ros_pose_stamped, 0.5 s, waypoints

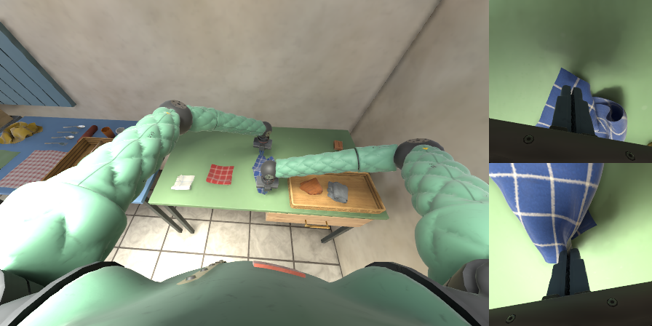R 577 -120 836, 0 0 -100, -6 -100 0, 2. L 849 -115 843, 0 -1 -100, -21 -98 1, 2. Base. Head 0 52. Camera 143 -4 1666, 61 0 -80, 0 -100 0
right_pose: {position: {x: 0.5773, y: -0.1200, z: 0.8356}, orientation: {x: -1.000, y: 0.029, z: 0.002, w: 0.000}}
right_gripper: {position: 0.0021}
left_pose: {position: {x: 0.8492, y: -0.1148, z: 0.8433}, orientation: {x: 0.994, y: -0.107, z: -0.001, w: 0.003}}
left_gripper: {position: 0.0021}
base: {forward: 0.0000, left: 0.0000, turn_left: 0.000}
head: {pan: 0.001, tilt: 0.908}

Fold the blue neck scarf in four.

right_pose: {position: {x: 0.5773, y: -0.1199, z: 0.8357}, orientation: {x: -1.000, y: 0.029, z: 0.003, w: 0.000}}
right_gripper: {position: 0.0000}
left_pose: {position: {x: 0.8506, y: -0.1126, z: 0.8157}, orientation: {x: 0.992, y: -0.124, z: 0.000, w: 0.002}}
left_gripper: {position: 0.0000}
head: {pan: 0.003, tilt: 0.908}
